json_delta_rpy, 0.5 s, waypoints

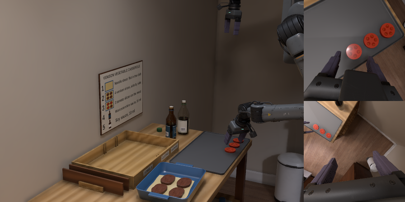R 446 -300 565, 6 2 -100, 71 -70 3, 94. L 290 104 72, 35 -32 -88, -68 -74 0, 70. Base. Camera -175 1927 790, 43 -86 -27, -89 -45 0

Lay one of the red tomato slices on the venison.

{"left": {"position": {"x": 9.1, "y": -7.9, "z": -21.1}, "rotation": {"roll": 0.0, "pitch": 0.0, "yaw": -1.7}}, "base": {"forward": 0.1, "left": 0.0, "turn_left": 0.0}}
